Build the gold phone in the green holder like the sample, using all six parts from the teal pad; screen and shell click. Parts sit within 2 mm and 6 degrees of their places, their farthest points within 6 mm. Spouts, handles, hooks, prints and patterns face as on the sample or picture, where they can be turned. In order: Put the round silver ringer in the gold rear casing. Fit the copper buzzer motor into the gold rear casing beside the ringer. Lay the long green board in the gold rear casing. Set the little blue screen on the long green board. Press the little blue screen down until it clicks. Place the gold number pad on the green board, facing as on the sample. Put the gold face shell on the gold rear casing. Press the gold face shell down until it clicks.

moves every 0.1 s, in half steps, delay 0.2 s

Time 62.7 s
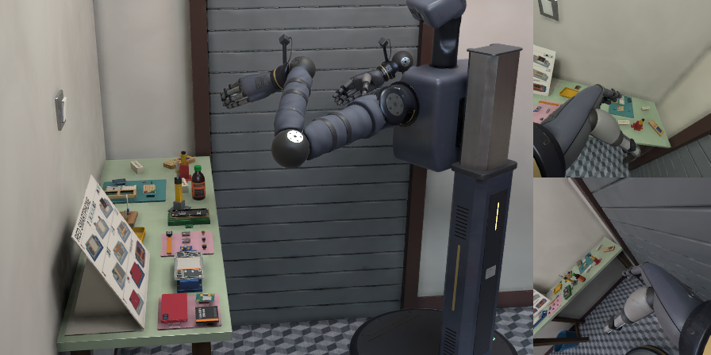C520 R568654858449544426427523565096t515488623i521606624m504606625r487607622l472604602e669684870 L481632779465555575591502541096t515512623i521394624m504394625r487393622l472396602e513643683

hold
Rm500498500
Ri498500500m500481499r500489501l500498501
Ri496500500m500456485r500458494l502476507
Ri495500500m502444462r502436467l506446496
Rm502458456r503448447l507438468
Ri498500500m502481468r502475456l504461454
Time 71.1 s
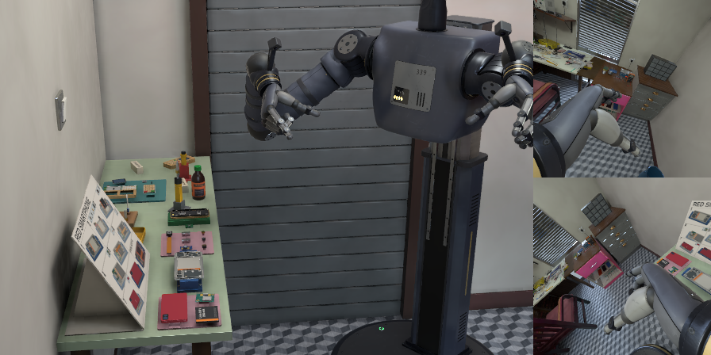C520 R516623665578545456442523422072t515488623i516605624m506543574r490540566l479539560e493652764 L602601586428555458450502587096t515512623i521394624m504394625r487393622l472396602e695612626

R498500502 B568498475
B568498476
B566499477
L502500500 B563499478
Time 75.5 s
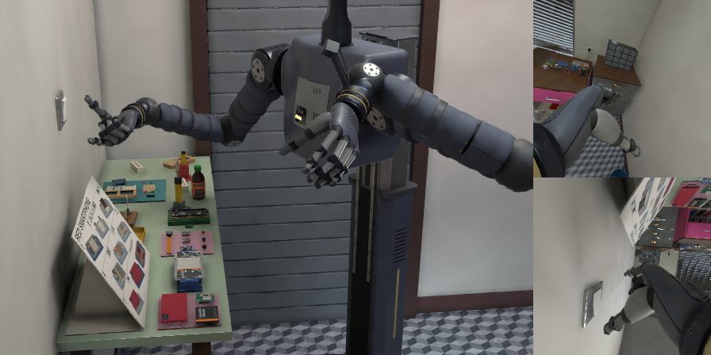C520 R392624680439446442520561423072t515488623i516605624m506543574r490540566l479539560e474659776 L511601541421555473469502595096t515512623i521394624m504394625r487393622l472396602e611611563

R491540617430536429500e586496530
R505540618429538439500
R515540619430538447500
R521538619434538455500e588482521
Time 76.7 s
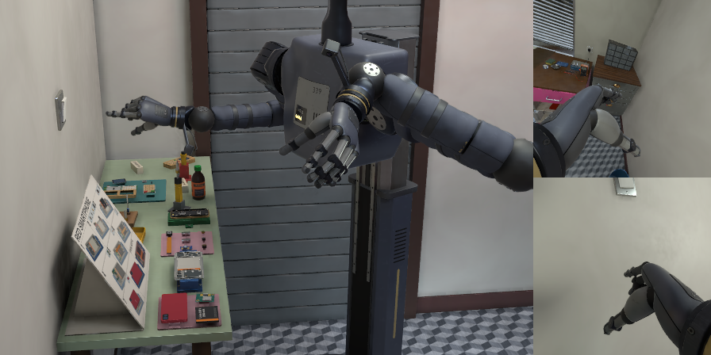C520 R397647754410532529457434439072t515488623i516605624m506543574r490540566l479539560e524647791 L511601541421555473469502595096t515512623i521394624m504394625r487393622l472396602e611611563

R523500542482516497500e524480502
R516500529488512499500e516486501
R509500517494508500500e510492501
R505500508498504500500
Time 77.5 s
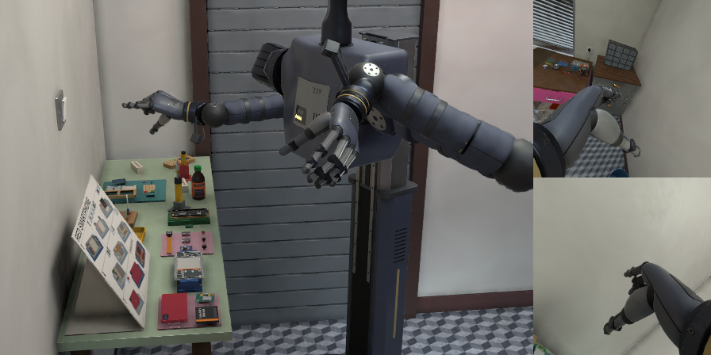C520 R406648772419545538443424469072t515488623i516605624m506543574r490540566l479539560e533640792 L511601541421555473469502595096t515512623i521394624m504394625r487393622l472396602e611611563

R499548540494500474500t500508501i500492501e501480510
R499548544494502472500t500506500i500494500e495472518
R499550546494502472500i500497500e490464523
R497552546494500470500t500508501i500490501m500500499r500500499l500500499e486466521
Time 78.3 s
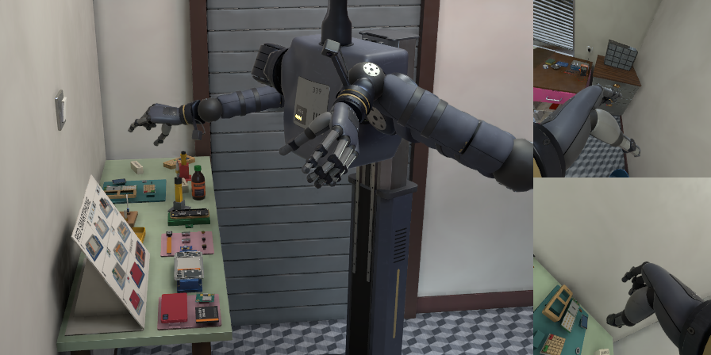C520 R406668787440572534420445475048t515503625i516589626m506543574r490540566l479539559e531631797 L511601541421555473469502595096t515512623i521394624m504394625r487393622l472396602e611611563

R499548540494502472500e473490512
R499542536494500476500e475492510
R500526522497500486500e484496505
hold
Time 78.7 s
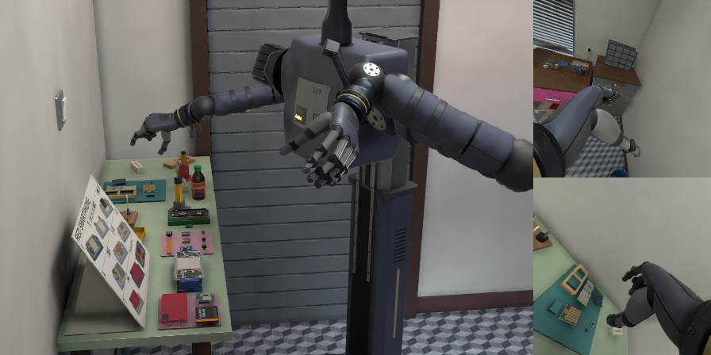C520 R406679797457585531410462478051t515502624i516592625m506543575r490540567l478539560e526630800 L511601541421555473469502595096t515512623i521394624m504394625r487393622l472396602e611611563

hold
hold
hold
R488508505496500496500
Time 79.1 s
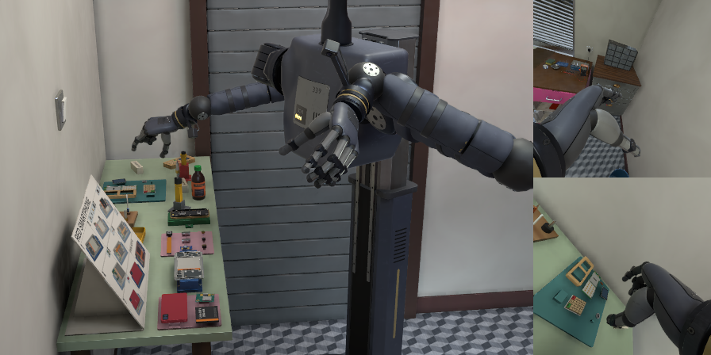C520 R406683800462588529408468478051t515502624i516592625m506543575r490540567l478539560e524629800 L511601542421555473469502595096t515512623i521394624m504394625r487393622l472396602e611611563

R475518510493500490500e461490513
R461526513489498485500e439486517
R449534516484498479500e419476520
R439542521482498475500e399474516
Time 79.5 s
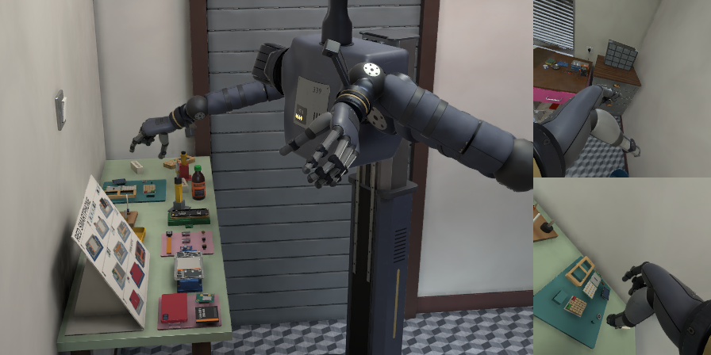C520 R404685801465590527407470479051t515502624i516592625m506543575r490540567l478539560e520628802 L511601541421555473469502595096t515512623i521394624m504394625r487393622l472396602e611611563

R432548523482498475500e392494502
R433546521482498475500e399518488
R443544518482498477500e408534477
R457542513482498477500e416534470
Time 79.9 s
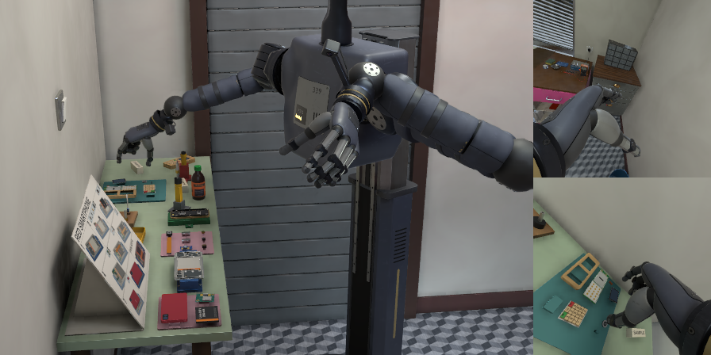C520 R394693804479596516404482480051t515502624i516592625m506543575r490540567l478539560e499624805 L511601541421555473469502595096t515512623i521394624m504394625r487393622l472396602e611611563

R469536510484498479500e422520472
R483528507491498489500
R494520502498500496500
R500512500
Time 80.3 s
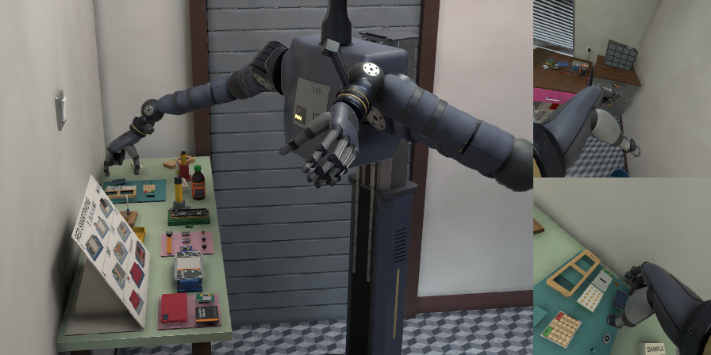C520 R382704807499600501402499479051t515502624i516592625m506543575r490540567l478539560e479631799 L511601542421555473469502595096t515512623i521394624m504394625r487393622l472396602e611611563

hold
hold
hold
R502510504
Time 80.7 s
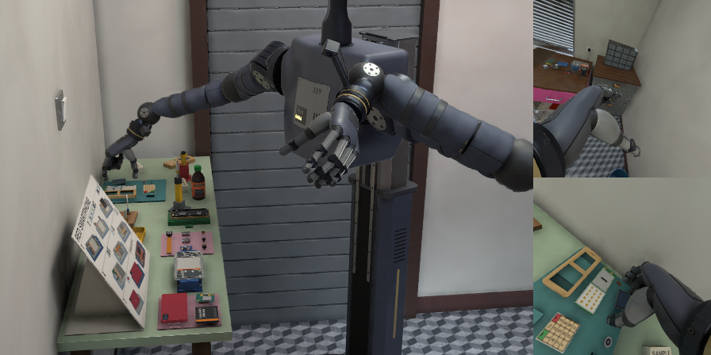C520 R381707807500600500402500479051t515502624i516592625m506543575r490540567l478539560e477632797 L511601541421555473469502595096t515512623i521394624m504394625r487393622l472396602e611611563

R504518506
R504520504
R502516502
R502514500
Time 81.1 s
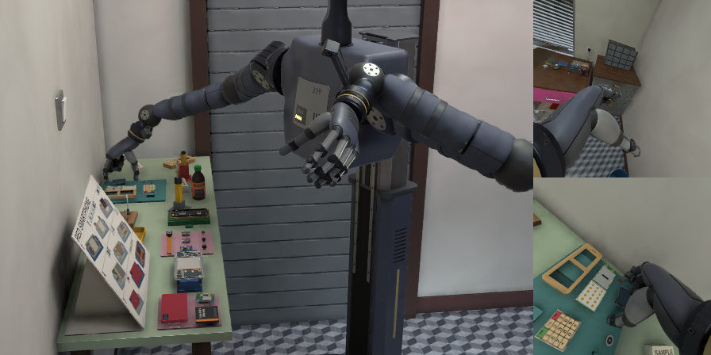C520 R382709808500600500402500479051t515502624i516592625m506543575r490540567l478539560e477633796 L511601541421555473469502595096t515512623i521394624m504394625r487393622l472396602e611611563

R500510500
R500506500
Ri499500500
hold
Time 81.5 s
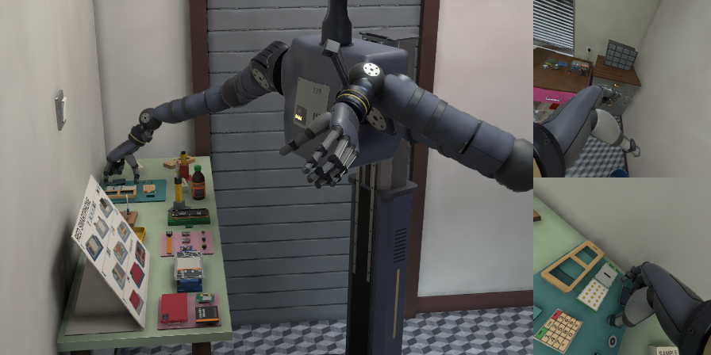C520 R382711808500600500402500479051t515502624i516592625m506543575r490540567l478539560e476635795 L511601541421555473469502595096t515512623i521394624m504394625r487393622l472396602e611611563

hold
R502502500i500500501
hold
R506502498
R510504495
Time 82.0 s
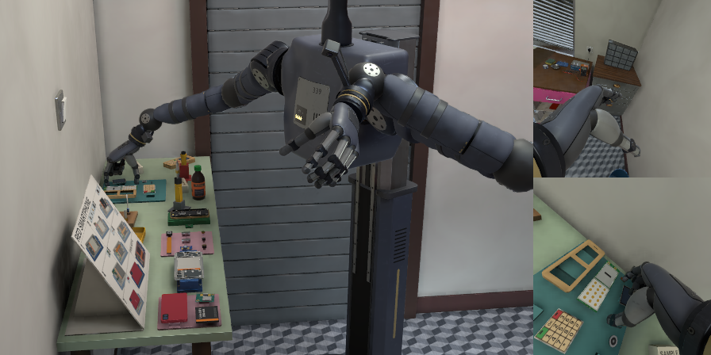C520 R382712808500600500402500479051t515502624i515593625m506543575r490540567l478539560e476636795 L511601541421555473469502595096t515512623i521394624m504394625r487393622l472396602e611611563

R514504495
R516502495
R520502496i502496500
R518504499i501496500
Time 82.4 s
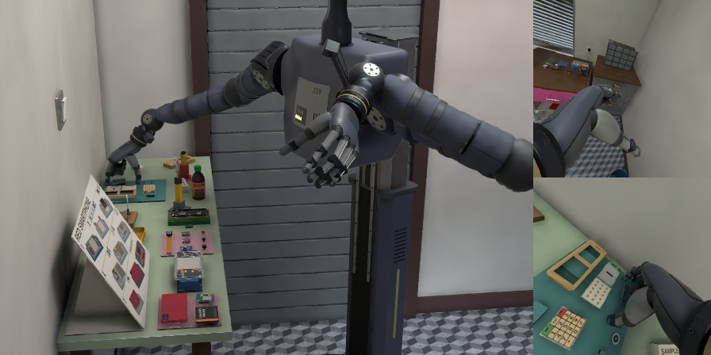C520 R384712807500600500402500479053t515502624i514595625m506543575r490540567l478539560e478635796 L511601541421555473469502595096t515512623i521394624m504394625r487393622l472396602e611611563

R516504501
R514502501
R510502501
R506502502
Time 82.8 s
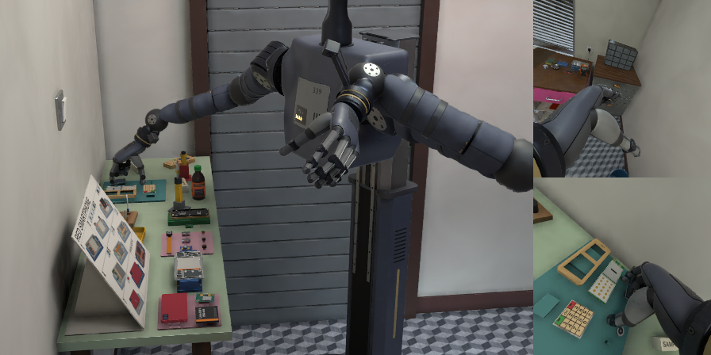C520 R387712807500600500402500479051t515502624i515592625m506543575r490540567l478539560e482635798 L511601541421555473469502595096t515512623i521394624m504394625r487393622l472396602e611611563

R504498502
R502490500
R500478500
R498468500i500501500e505478510
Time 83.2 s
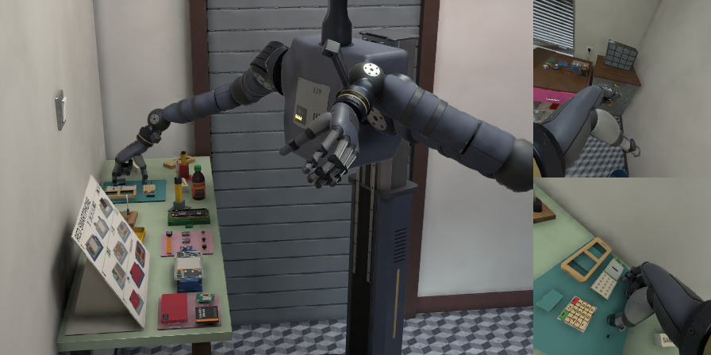C520 R389711807500600500402500479051t515502624i515591625m506543575r490540567l478539560e484634798 L511601541421555473469502595096t515512623i521394624m504394625r487393622l472396602e611611563

R500478498e501482508
R500492498e498490504
hold
hold
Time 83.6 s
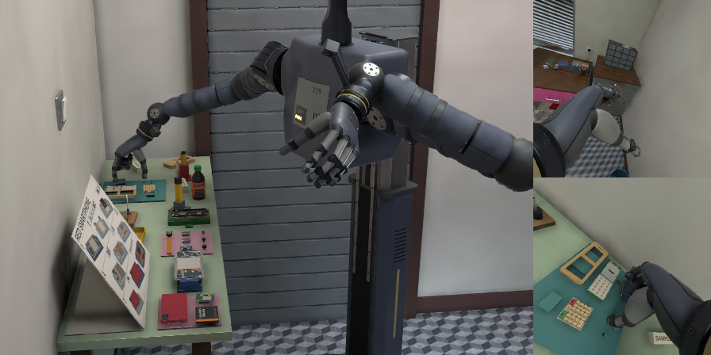C520 R389707807500600500402500479051t515502624i515591626m506543575r490540567l478539560e485631800 L511601541421555473469502595096t515512623i521394624m504394625r487393622l472396602e611611563

R500488500t500502500i500497498
R500472502t500507494i500489485
R504458506t501512486i501487482
R513454511500502502500t500511483i501490485e529502506
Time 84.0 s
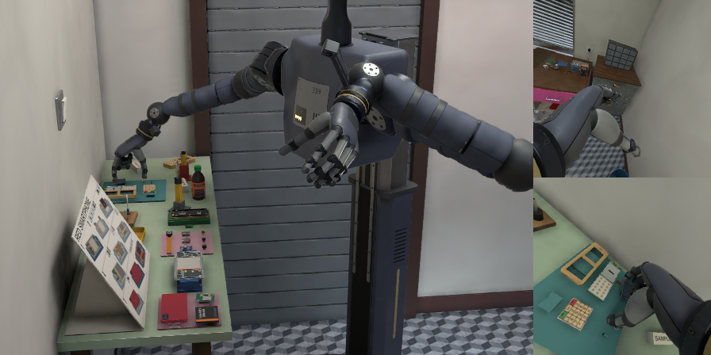C520 R389706807500600500402500479050t515502624i515591625m506543575r490540567l478539560e485630801 L511601542421555473469502595096t515512623i521394624m504394625r487393622l472396602e611611563

R528478530498504502500t500509487i501491494e540532495
R541510543498504500500t501511494i501490499e537544489
R539538539500504500500t501510498i501488500e527534490
R528550526500504500500t501511499i500495500
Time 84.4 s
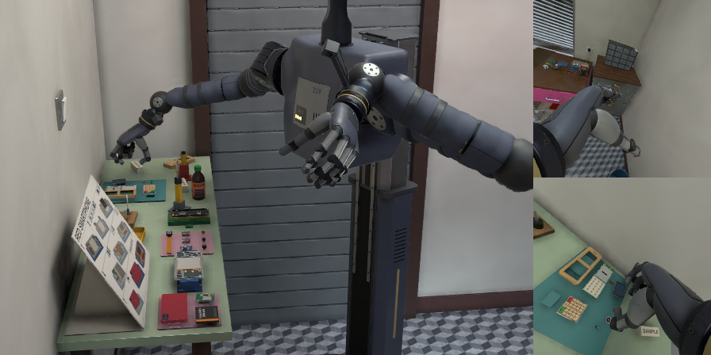C520 R392698810499600500402499481029t516516608i516576607m506543575r490540567l478539560e490631801 L511601541421555473469502595096t515512623i521394624m504394625r487393622l472396602e611611563

R515550513500504502500t501507500i501496500
R509544507500504502500t500501500i500499500r500500499
R504532504t500497499i501493498m500500498r500500498l501500499
R500522500t500498500i500499500m500500499r500500499l501500500
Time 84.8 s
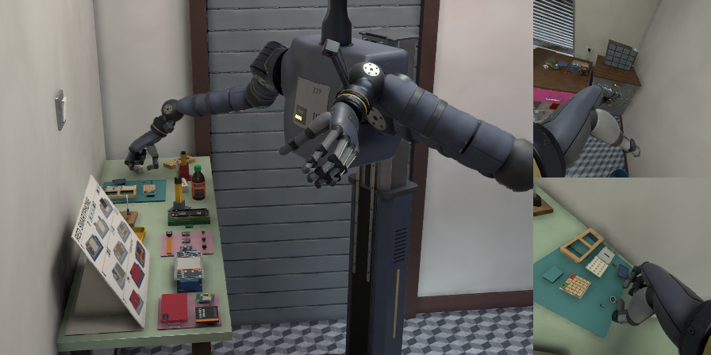C520 R398707817499600500401499484012t517528606i517566608m506543575r490540567l478539560e494638799 L511601542421555473469502595096t515512623i521394624m504394625r487393622l472396602e611611563

R500512500t500501500i500499500
R500504500t501509498i501494498m500500499r500501499l500500498
Rt500503500i500501500m500500501r500500501l500499500
Rt500503499i500498499m500500501r500501500l500500499
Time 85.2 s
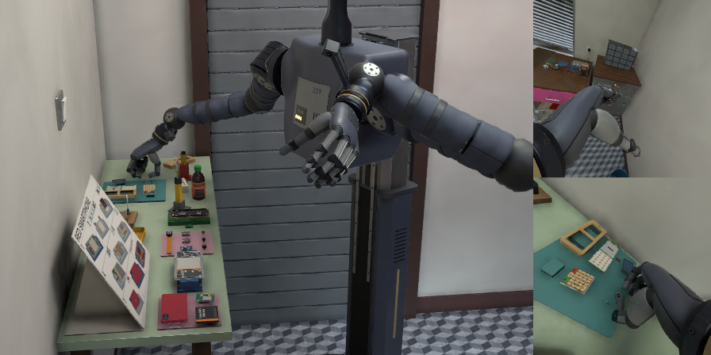C520 R399713817498600500401498485011t517527606i518563607m506543573r490540566l479539560e493641797 L511601542421555473469502595096t515512623i521394624m504394625r487393622l472396602e611611563

R500502500t500498501i499504501r500500501l500500501
R498512500i499502501
R498520500
R500520500i500501501
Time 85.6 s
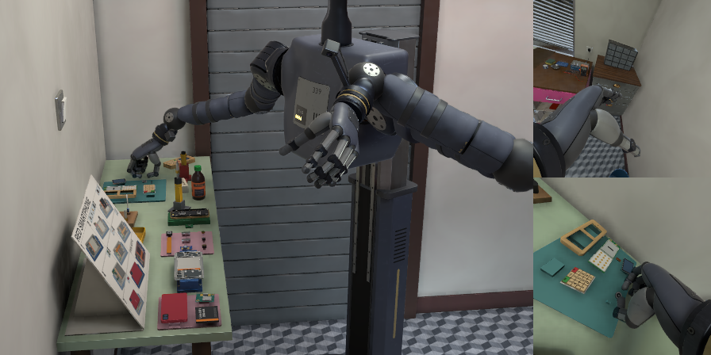C520 R399713817498600500401498485006t517531605i518561606m506543574r490540566l479539559e493641797 L511601541421555473469502595096t515512623i521394624m504394625r487393622l472396602e611611563

R500514500
R500506500
hold
hold
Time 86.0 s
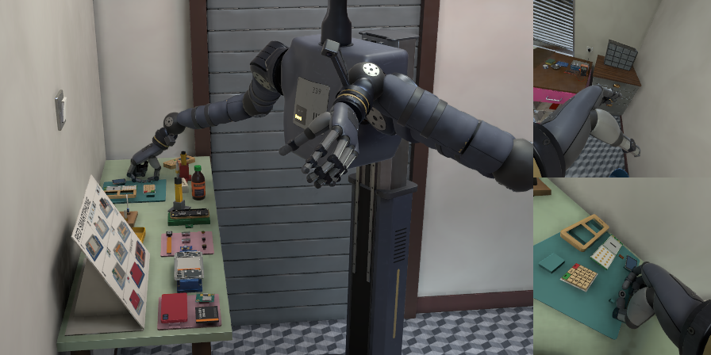C520 R399717817498600500401498485008t518530606i518563607m506543574r490540566l478539560e492643796 L511601541421555473469502595096t515512623i521394624m504394625r487393622l472396602e611611563

Rt500504500i500496500
hold
Rt500504500i500495500
Rt500503500i500500501
Ri500501500
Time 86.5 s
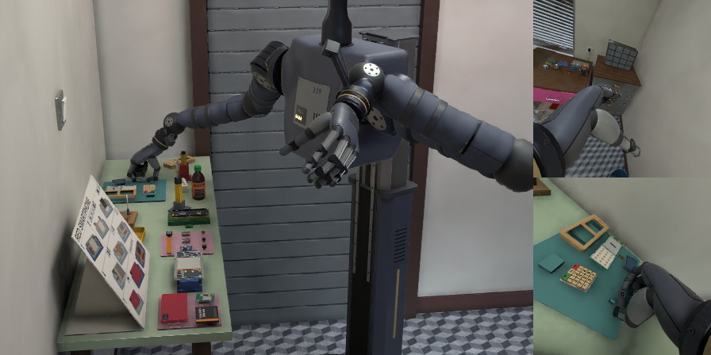C520 R398717817498600500401498485005t518532606i518561608m506543574r490540566l478539560e492643795 L511601541421555473469502595096t515512623i521394624m504394625r487393622l472396602e611611563

Rt500499499i500498499r500500499
Rm500500498r500500498l501500498
R500500500m500500497r500500497
R502494500m500500497r500500497l501500497
R502480500m500500497
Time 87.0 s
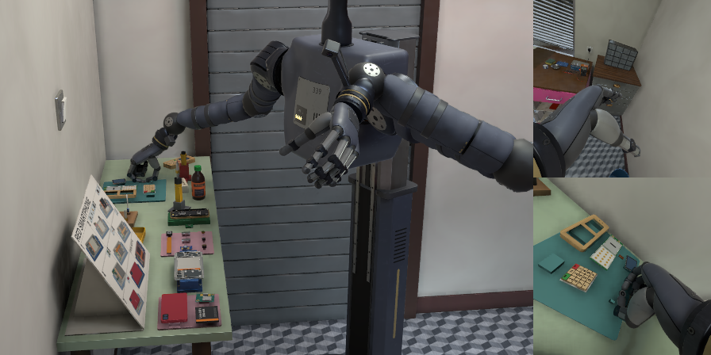C520 R398717817498600500401498485003t518534606i518561607m506543574r490540566l478539559e492643795 L511601541421555473469502595096t515512623i521394624m504394625r487393622l472396602e611611563

R502466498502500502500t500501500r500501498l500501498
R503450490509500509500
R504438476513498517500
R509430455518496523500t500501500i500499500e572498503
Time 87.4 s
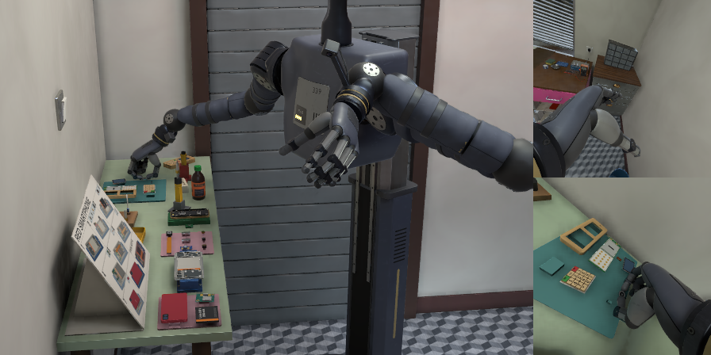C520 R399713817498600500401498485004t518533605i518559607m506543570r490540562l479539556e494641797 L511601542421555473469502595096t515512623i521394624m504394625r487393622l472396602e611611563

R511428437520496525500i500498500e577532480
R510434421518498527500e572546468
R507442413514498527500t500502499e559548463
R507450407512496525500e547552458
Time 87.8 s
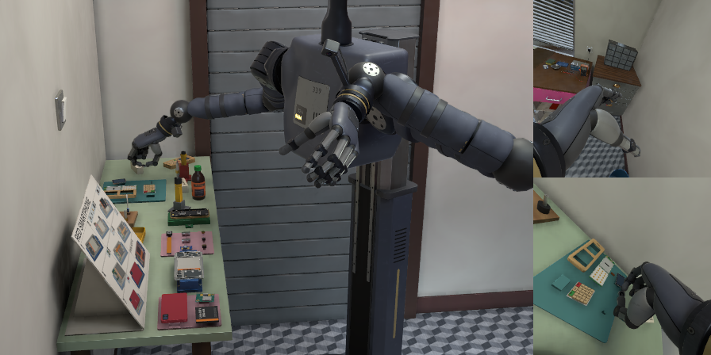C520 R400700810485598511403487482003t518533606i518559607m506543569r490541561l479540556e509641797 L511601542421555473469502595096t515512623i521394624m504394625r487393622l472396602e611611563

R509456403508496523500e538554451
R511462401504496520500e530552448
R513466403501494516500e522548448
R517470402497494510500e518540452
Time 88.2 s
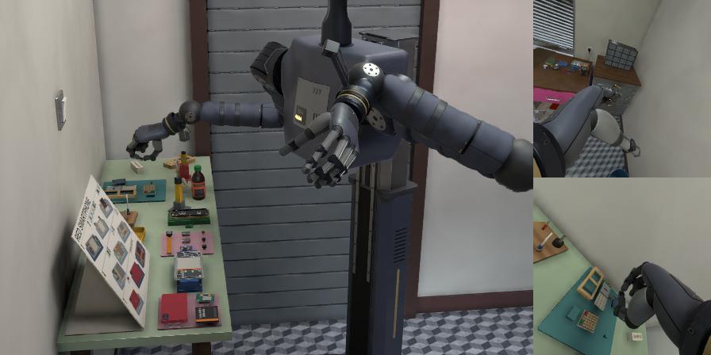C520 R401687791465591521407470478003t518533606i518559608m506543569r490541561l479540555e520653788 L511601541421555473469502595096t515512623i521394624m504394625r487393622l472396602e610611563

R523474404492494505500e517530461
R535480407492494501500e522516472
R548488412490496495500e528510476
R560500421489496489500
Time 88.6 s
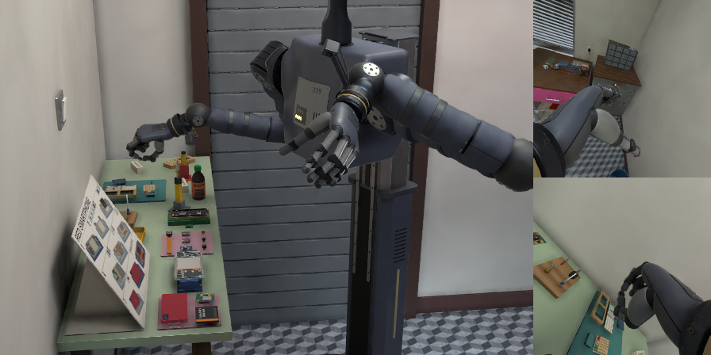C520 R405679767455587518412460475003t518533606i518559608m506543569r490541561l479540555e525662777 L511601541421555473469502595096t515512623i521394624m504394625r487393622l472396602e611611563

R569512433491496485500
R574530446491496481500
R575548458490496477500e549470508
R568564473492498473500e540464519
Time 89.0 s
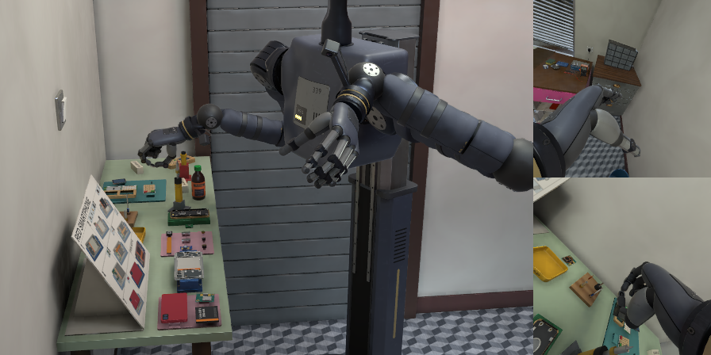C520 R418679749461591511410464475003t518533606i518559608m506543569r490541561l479540555e533664771 L511601541421555473469502595096t515512623i521394624m504394625r487393622l472396602e611611563

R555576484494498472500
R537580489494496472500
R524578494492496473500
R512566499494498474500e480512502
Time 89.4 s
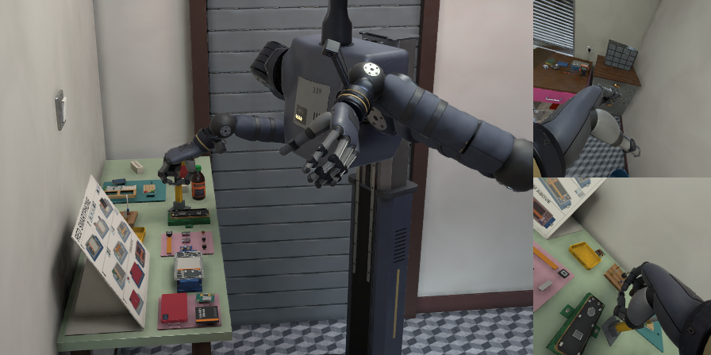C520 R433692742478597505405480475003t518533606i518559608m506543569r490541561l479540555e542658772 L511601541421555473469502595096t515512623i521394624m504394625r487393622l472396602e611611563

R504554500495498480500e478518496
R502540498497498488500
R500528500
R500514500
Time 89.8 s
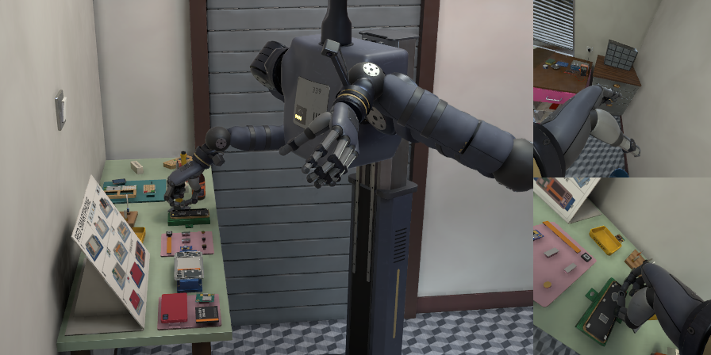C520 R438707741496600500404497473003t518533606i518559608m506543569r490541561l479540555e538660772 L511601542421555473469502595096t515512623i521394624m504394625r487393622l472396602e611611563

hold
hold
R496502502
R492506505
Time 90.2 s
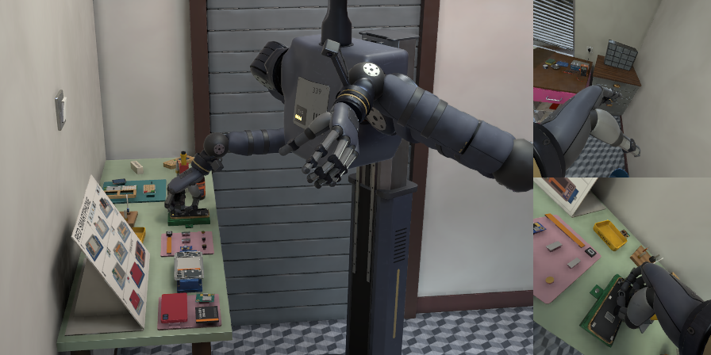C520 R438711741498600500404498473003t518533606i518559608m506543569r490541561l479540555e538661772 L511601541421555473469502595096t515512623i521394624m504394625r487393622l472396602e611611563

R494508504
R498508502
hold
hold
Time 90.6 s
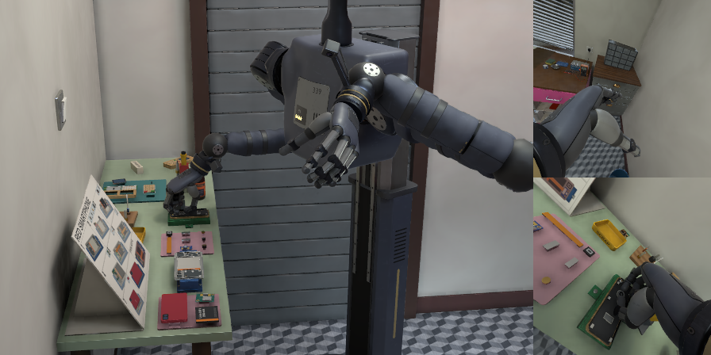C520 R437712742498600500404498473003t518533606i518559607m506543569r490541561l479540555e537661772 L511601541421555473469502595096t515512623i521394624m504394625r487393622l472396602e611611563

hold
R500504502t500501500i500499500
R500500502t500500501i500500501
Rt500498500i500502500
Rt500497501i500503500
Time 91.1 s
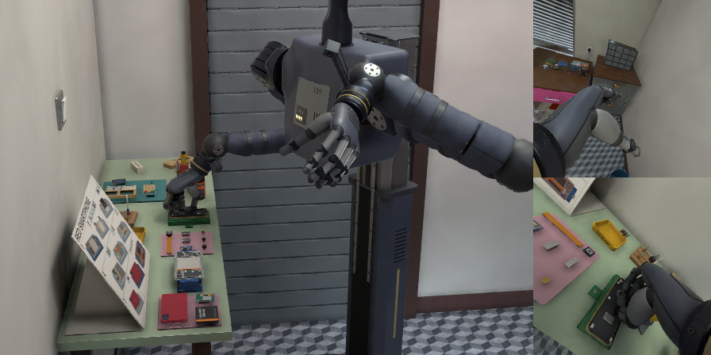C520 R437712742498600500404498473003t518533606i518559607m506543569r490541561l479540555e537661772 L511601541421555473469502595096t515512623i521394624m504394625r487393622l472396602e611611563

hold
Rt500499500
hold
hold
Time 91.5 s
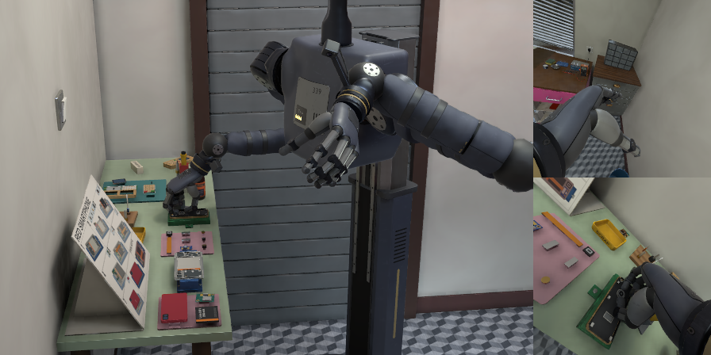C520 R437712742498600500404498473006t517531607i518561607m506543569r490541561l479540555e537661772 L511601541421555473469502595096t515512623i521394624m504394625r487393622l472396602e611611563

R500498498
R502496498i499500500
R502500498i499501500m500500502r500500501l500500501
R500504500m500500503r500500502l500500502
Ri500501500m500500502r500499503
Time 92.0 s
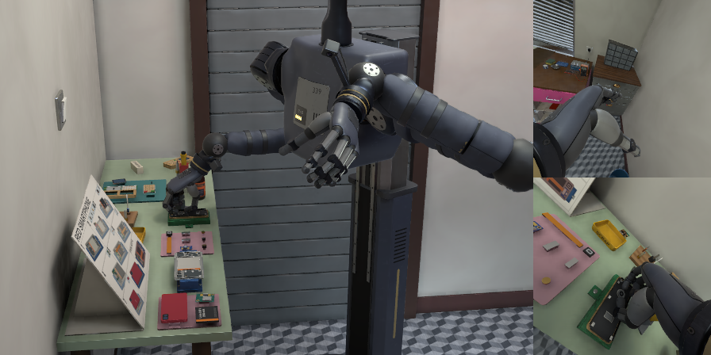C520 R437711741498600500404498473006t518531606i518562608m506543569r490541561l479540555e537661772 L511601541421555473469502595096t515512623i521394624m504394625r487393622l472396602e611611563

Rm500500502r500499503l500500502
Rm500500502r500500502
Rr500500501
Rt500504500i500496500m500501502r500500501l501499502
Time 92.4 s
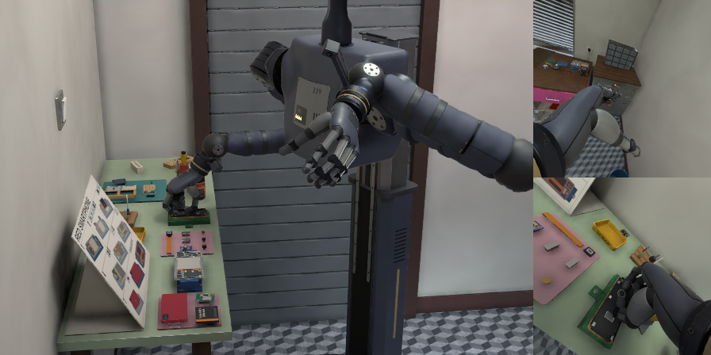C520 R437712741498600500404498473007t518531606i518563607m506543572r490540565l478540558e537661772 L511601541421555473469502595096t515512623i521394624m504394625r487393622l472396602e611611563

Rt500505500
Ri500500501
Rt500500499i500499499
Rt500500498i500498498m500500498r500500498l500500498
Rt500500499m500500497r500500497
Rm500500497l500500497
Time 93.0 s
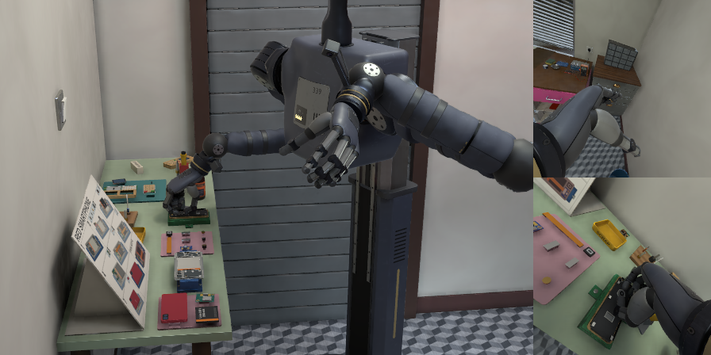C520 R437712741498600500404498473005t517533607i518562608m506544574r490540566l479539560e537661772 L511601541421555473469502595096t515512623i521394624m504394625r487393622l472396602e611611563

Ri500499500m500500497r500501498
Rr500501498l500501498
hold
Rt500499500m500500501r499500500l500501500
Rt500498501i499502501m500500502r500500502l500500502
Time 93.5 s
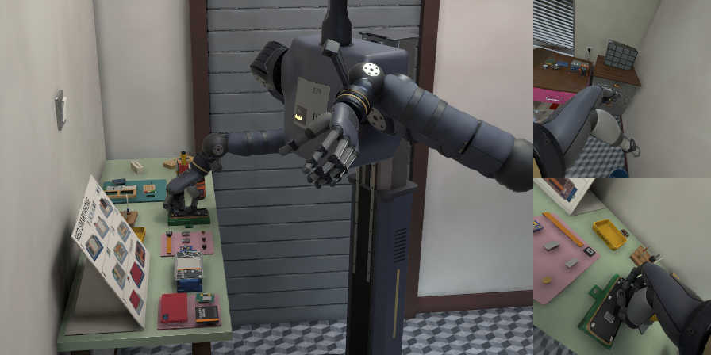C520 R437712741498600500404498473003t517534606i518560607m507544570r490541562l479540556e537661772 L511601541421555473469502595096t515512623i521394624m504394625r487393622l472396602e611611563

Rt500497501i499504501r500499503l500499503
Rt500497501m500500502r500499503
Rt500497500m500500502r500500502
Rt500499500i500502500l500500501
Rm500500502r500500501
hold
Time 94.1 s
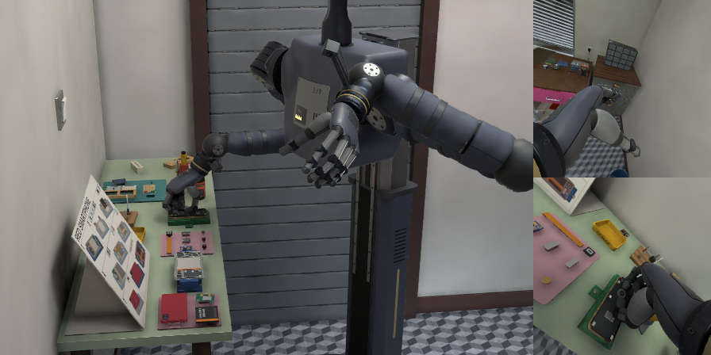C520 R437712741498600500404498473008t517530607i518563608m507544573r490540565l478539559e537661772 L511601541421555473469502595096t515512623i521394624m504394625r487393622l472396602e611611563

hold
hold
R500492500
R500484500
R498488498i500499500
